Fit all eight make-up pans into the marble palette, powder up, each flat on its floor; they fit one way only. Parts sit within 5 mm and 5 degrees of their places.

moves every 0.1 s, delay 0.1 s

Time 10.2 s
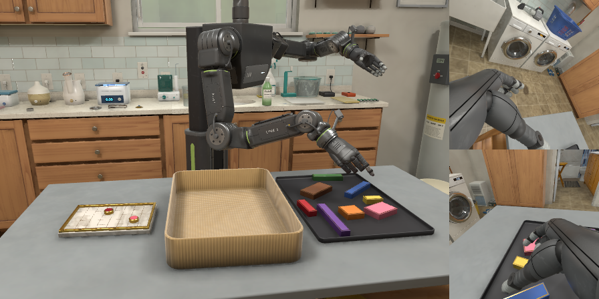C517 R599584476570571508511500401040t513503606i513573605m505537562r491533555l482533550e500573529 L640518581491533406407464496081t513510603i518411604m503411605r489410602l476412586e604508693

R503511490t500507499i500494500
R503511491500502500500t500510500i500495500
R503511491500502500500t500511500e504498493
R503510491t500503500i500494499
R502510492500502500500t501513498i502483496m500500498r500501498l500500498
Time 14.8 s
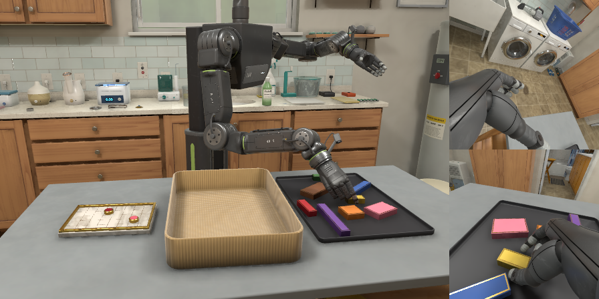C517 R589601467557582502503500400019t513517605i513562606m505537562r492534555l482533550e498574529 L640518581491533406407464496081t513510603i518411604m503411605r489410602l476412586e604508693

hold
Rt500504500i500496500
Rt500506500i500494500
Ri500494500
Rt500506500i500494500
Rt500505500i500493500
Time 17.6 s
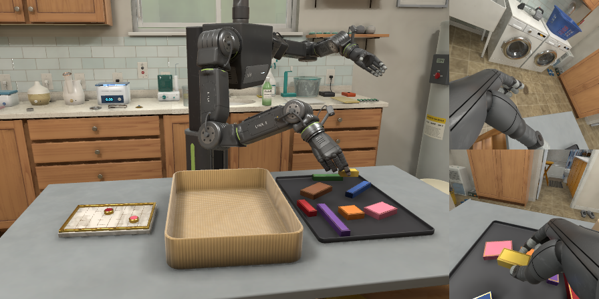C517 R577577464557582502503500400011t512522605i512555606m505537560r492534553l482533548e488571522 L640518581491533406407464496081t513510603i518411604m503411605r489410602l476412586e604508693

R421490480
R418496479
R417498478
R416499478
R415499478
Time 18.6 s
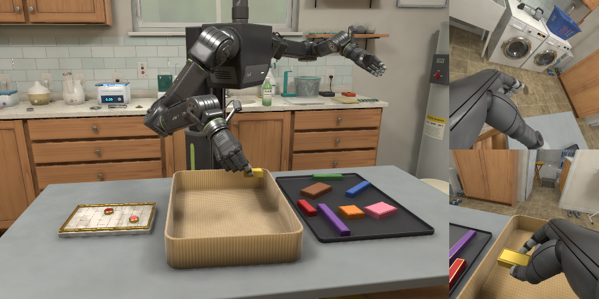C517 R513574447558582502503500400011t512522605i512555606m505537560r492534553l482533548e447558531 L640518581491533406407464496081t513510603i518411604m503411605r489410602l476412586e604508693

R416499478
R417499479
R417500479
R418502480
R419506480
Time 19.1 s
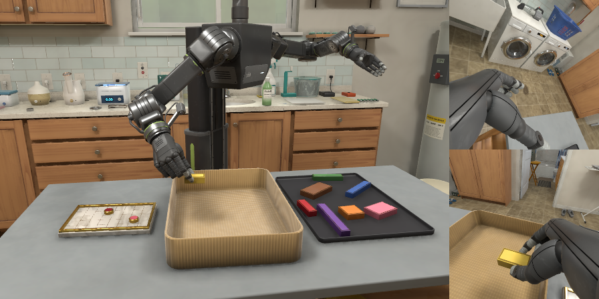C517 R474574437558581502504500400011t512522605i512555606m505537560r492534553l482533548e436548532 L640518581491533406407464496081t513510603i518411604m503411605r489410602l476412586e604508693

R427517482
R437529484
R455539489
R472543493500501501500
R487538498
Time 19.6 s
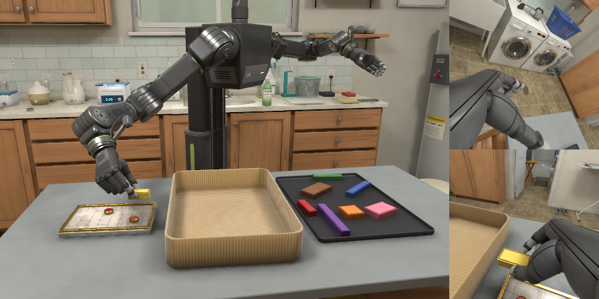C517 R447583430559581502504500400011t512522605i512555606m505537560r492534553l482533548e438546523 L640518581491533406407464496081t513510603i518411604m503411605r489410602l476412586e604508693

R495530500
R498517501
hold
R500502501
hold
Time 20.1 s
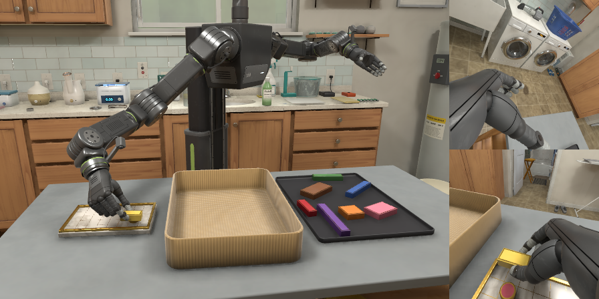C517 R444593429558581502503500400011t512522605i512555606m505537560r492534553l482533548e441547521 L640518581491533406407464496081t513510603i518411604m503411605r489410602l476412586e604508693

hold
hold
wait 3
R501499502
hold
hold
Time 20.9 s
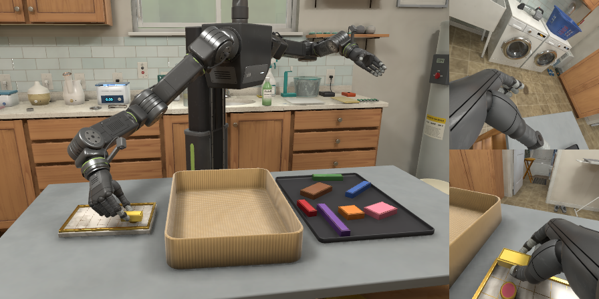C517 R445593430558582502503500400011t512522605i512555606m505537560r492534553l482533548e441548521 L640518581491533406407464496081t513510603i518411604m503411605r489410602l476412586e604508693

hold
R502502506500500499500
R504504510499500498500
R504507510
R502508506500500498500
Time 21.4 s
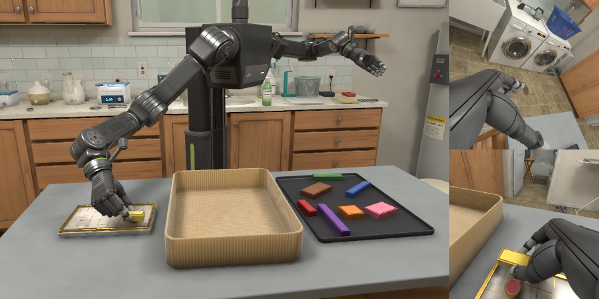C517 R446594432559581501503499400011t512522605i512555606m505537560r492534553l482533548e441549524 L640518581491533406407464496081t513510603i518411604m503411605r489410602l476412586e604508693

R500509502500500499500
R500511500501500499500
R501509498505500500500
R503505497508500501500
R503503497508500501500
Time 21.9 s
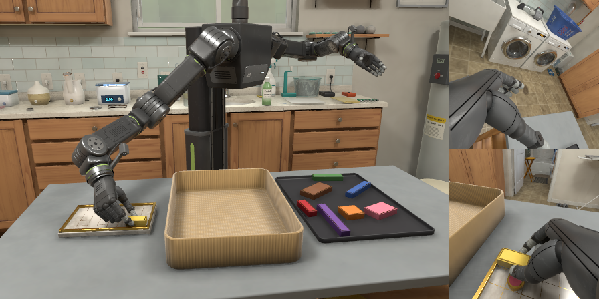C517 R446598432560580505503504400011t513522605i512555606m505537560r492534553l482533548e442549521 L640518581491533406407464496081t513510603i518411604m503411605r489410602l476412586e604508693

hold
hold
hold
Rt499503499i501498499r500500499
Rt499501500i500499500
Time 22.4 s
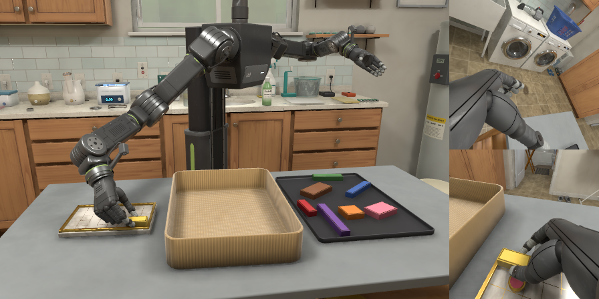C517 R447598431559580508503508400012t513522605i513555606m505537560r492534553l482533548e442548519 L640518581491533406407464496081t513510603i518411604m503411605r489410602l476412586e604508693

Rt500499500i500501500r500500501
Rt500499500i499502500r500500501
Rt500498500i500502500
Rt500497500i500503500
Rt500494500i500506500
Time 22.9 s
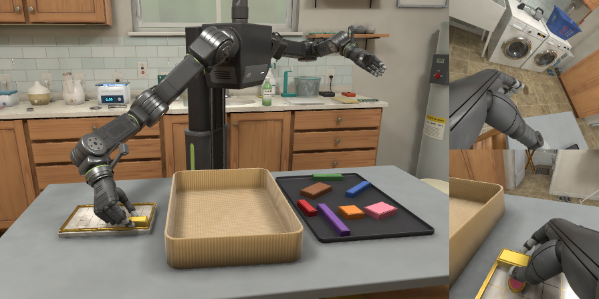C517 R447598431559580508503508400014t514521605i513557606m505537560r492534554l482533548e442548519 L640518581491533406407464496081t513510603i518411604m503411605r489410602l476412586e604508693

Rt499494500i500504500m500500502r500500501l500500501
hold
R500500501t498496500l500500502
Rm500500501r500500501
Rt497497500m500500501
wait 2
R500492501t497492500i500505500
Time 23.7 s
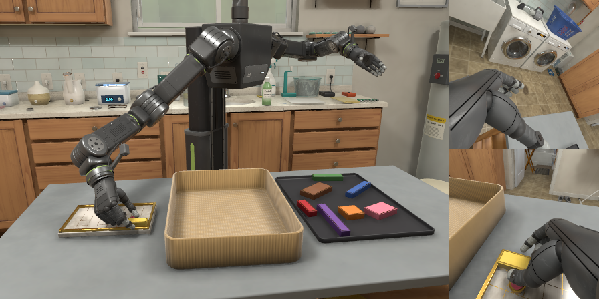C517 R447598431559580508503508400021t514516604i513561606m505537562r492534555l482533550e442548519 L640518581491533406407464496081t513510603i518411604m503411605r489410602l476412586e604508693

R501483501t497485499i500511499
R505469501499500500500i500512499
R512459502t501494500
R526455504499499500500t502500500i500504500e485493517
R541458506t502503501e488495516
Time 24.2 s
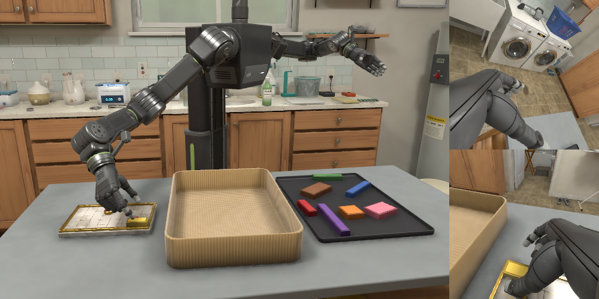C517 R451586431559581507503507400040t512503604i513573605m505537562r492534555l482533550e438546524 L640518581491533406407464496081t513510603i518411604m503411605r489410602l476412586e604508693

R557469508499498500500e493500514
R569480510499498499500
R577490510499497499500
R580496511499497499500
R582498511498497499500
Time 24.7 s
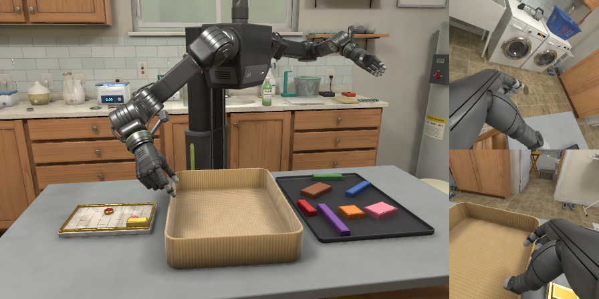C517 R478578435558581508505506400038t513505605i513574605m505537562r492534555l482533550e437548528 L640518581491533406407464496081t513510603i518411604m503411605r489410602l476412586e604509693

R582499510498497499500
R582499510498497499500
R581499510499497499500
R581499511498497500500
R581498511
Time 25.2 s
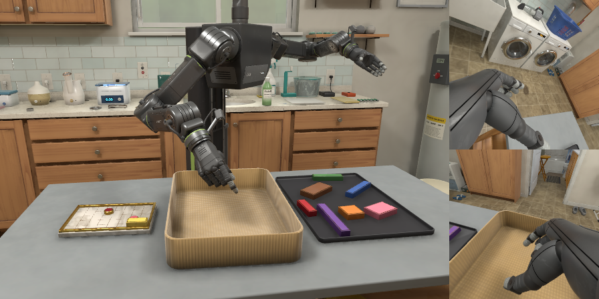C517 R509578439558581509509504400038t513505605i513574605m505537562r492534555l482533550e443552524 L640518581491533406407464496081t513510603i518411604m503411605r489410602l476412586e604509693

R581498511498497500500
R581498510
R581499510498497499500
R581499510
R581500510498497500500
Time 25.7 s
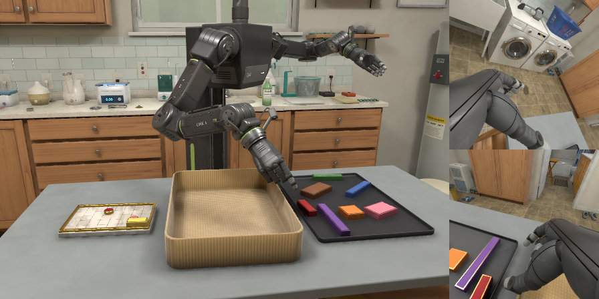C517 R547578443557582509513502401038t513505605i513574605m505537562r492534555l482533550e464559512 L640518581491533406407464496081t513510603i518411604m503411605r489410602l476412586e604508693

R579503510
R573512509498497500500
R565523509
R549533507
R533538505499499500500
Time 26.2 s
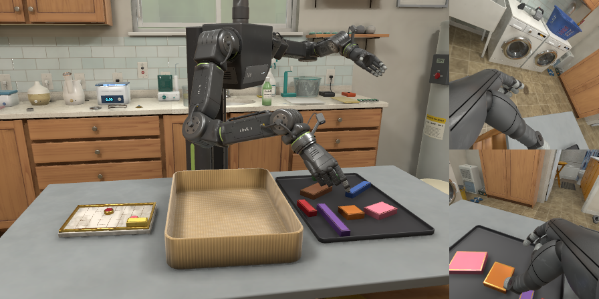C517 R576585447557582510516501401038t513505605i513574605m505537562r492534555l482533550e487564509 L640518581491533406407464496081t513510603i518411604m503411605r489410602l476412586e604508693

R517534502
R507527501
R502516501
hold
R499502500
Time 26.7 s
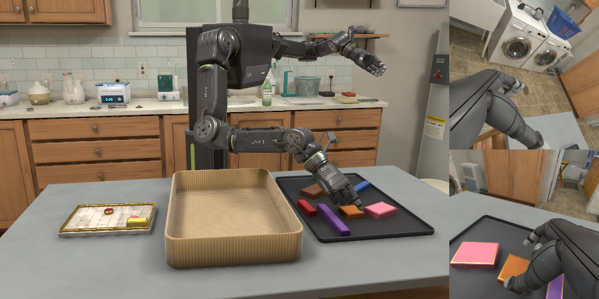C517 R581595448557582510516500401038t513505605i513574605m505537562r492534555l482533550e491566512 L640518581491533406407464496081t513510603i518411604m503411605r489410602l476412586e604508693

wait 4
R499499500
hold
hold
R499501501500499500500
R500504503500497499500
R500505504
R500506504
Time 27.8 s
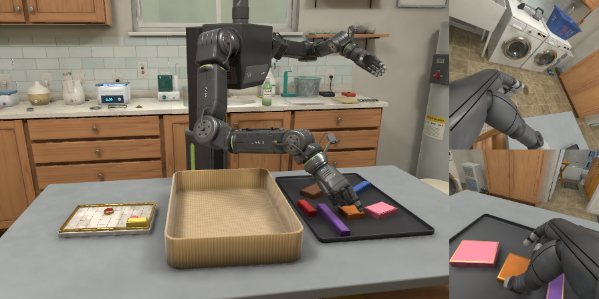C517 R581596448557582510517500402038t513505605i513574605m505537562r492534555l482533550e491566512 L640518581491533406407464496081t513510603i518411604m503411605r489410602l476412586e604508693

R499508502500499500500
R499511501
R499511501
R499509501
hold
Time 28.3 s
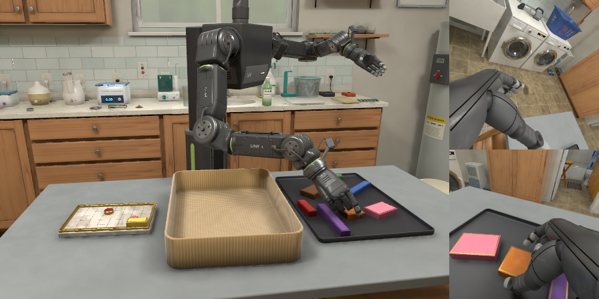C517 R581600449557582511519500402038t513505605i513574605m505537562r492534555l482533550e491566512 L640518581491533406407464496081t513510603i518411604m503411605r489410602l476412586e604508693

hold
hold
R499500500
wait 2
Rt500503500i500494500
hold
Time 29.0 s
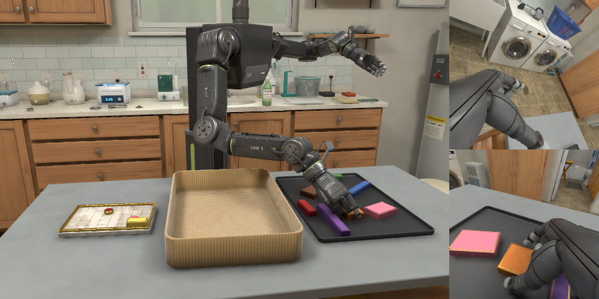C517 R581601449556582511519500402037t513506605i513573605m505537562r492534555l482533550e491566512 L640518581491533406407464496081t513510603i518411604m503411605r489410602l476412586e604508693

hold
Rt500503500i500495500
Rt500503500i500495500
Ri500495500
Rt500501500i500498500
Rt500502500m500500499r500500499l500500499
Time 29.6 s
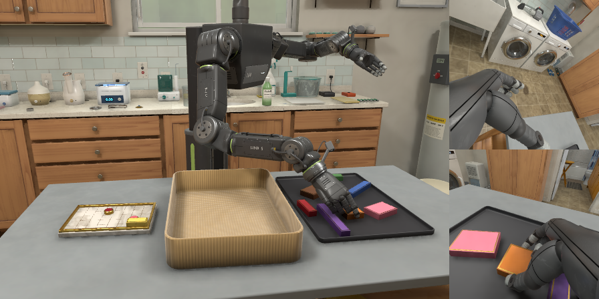C517 R581601449556582511519500402030t513508605i512566605m505537562r492534555l482533550e491566512 L640518581491533406407464496081t513510603i518411604m503411605r489410602l476412586e604508693

R500498501t500503500i501497500m500500498r500501498l500500498
R500497501r500500498
R499493500i500497500m500500498
R499488500
R497483500
R496479500
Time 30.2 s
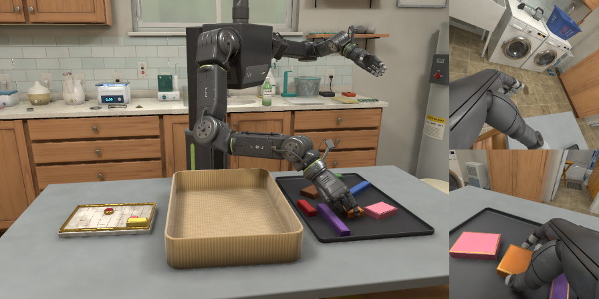C517 R581599449556582511519500402030t513509605i512566605m505537560r492534553l482533548e491566512 L640518581491533406407464496081t513510603i518411604m503411605r489410602l476412586e604508693

R493478500
R491480499
R491485500
hold
hold
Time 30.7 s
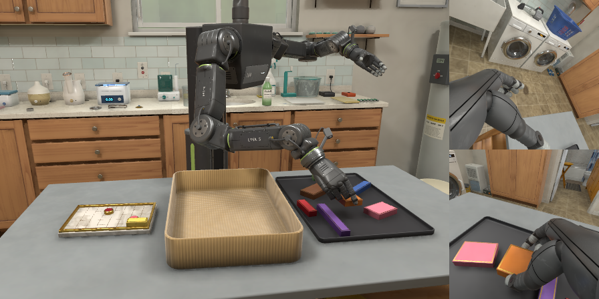C517 R578591449556582511519500402030t513509605i512566605m505537559r492534553l482533548e488565511 L640518581491533406407464496081t513510603i518411604m503411605r489410602l476412586e604508693

R499498500
hold
hold
R497491500
R493482499
R479471498
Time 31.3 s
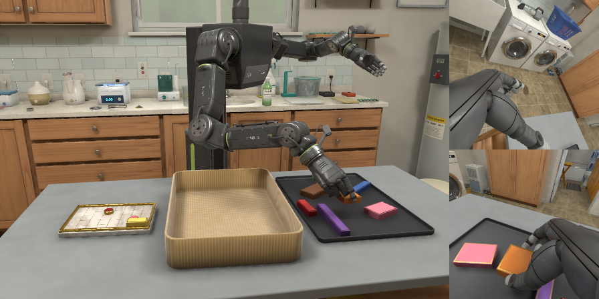C517 R578588448556582511519500402030t513509605i512566605m505537559r492534553l482533548e487565510 L640518581491533406407464496081t513510603i518411604m503411605r489410602l476412586e604508693

R462467496e466489493
R442472495500501500500e450487498
R428481494500502500500e440485505
R419490493500502500500
R416496493500502500500
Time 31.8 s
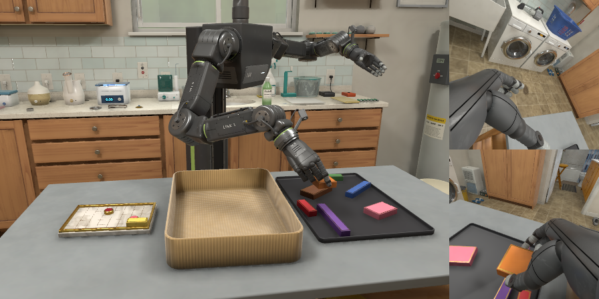C517 R554578446557582510517500401030t513509605i512566606m505537559r492534553l482533548e467560511 L640518581491533406407464496081t513510603i518411604m503411605r489410602l476412586e604508693

R414499492500502500500
R414500492500502500500
R413499492500502500500
R413499492500502501500
R413499491500503501500
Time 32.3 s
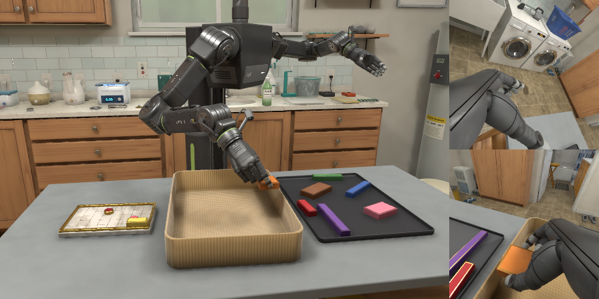C517 R519578443557581508515500401030t513509605i512566606m505537559r492534553l482533548e445552522 L640518581491533406407464496081t513510603i518411604m503411605r489410602l476412586e604508693

R413500491
R413500492500503500500
R412500492500503500500
R412500492500503500500
R412500492500503500500
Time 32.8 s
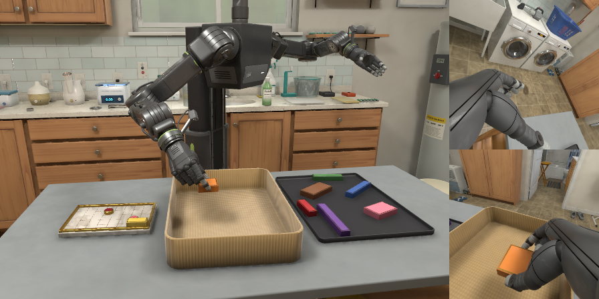C517 R483578439558581506511500401030t513509605i512566606m505537559r492534553l482533548e434545531 L640518581491533406407464496081t513510603i518411604m503411605r489410602l476412586e604508693

R413500492
R413502493500503500500
R416508493
R422516494500503501500
R438527495
